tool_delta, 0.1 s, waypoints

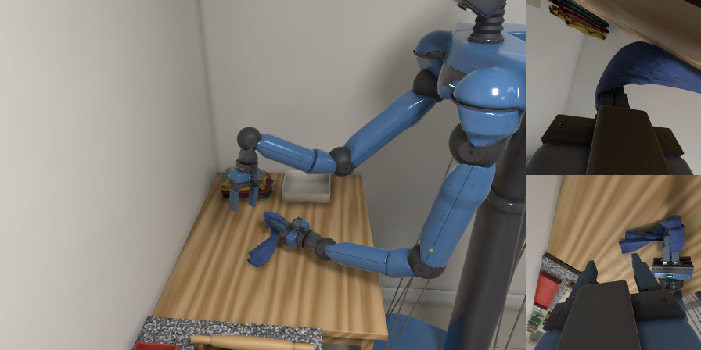R -97 727 1128, -15 98 -11, 77 18 61, 64. L 4 849 1200, -71 -2 70, -68 27 -69, 7. Base. Camera 937, -2 48 88, 100 5 0

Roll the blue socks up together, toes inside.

R500509510496501506497 L513484488500500500499 B500500500
